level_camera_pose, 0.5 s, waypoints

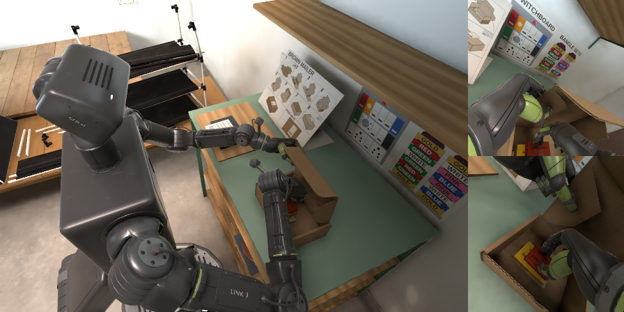R 178 767 496, 1 100 0, 81 0 58, 22, tips 15 28 124, 23 66 125, 6 65 125, -10 40 65, -21 39 59. L 224 661 569, 52 26 -81, -84 0 -54, 3, tips 13 -32 123, 22 -49 124, 2 -52 124, -10 -42 56, -22 -42 51. Base. Camera 1611, -1 74 68, 100 1 0
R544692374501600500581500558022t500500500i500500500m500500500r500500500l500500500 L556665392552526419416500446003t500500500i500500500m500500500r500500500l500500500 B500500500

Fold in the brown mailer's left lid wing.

R544694374500600499582501557014t501505499i500498500m500499500r500500494l501501495 L556666392551527419416499446000t503479492i498510495m504513492r500498500l501501500
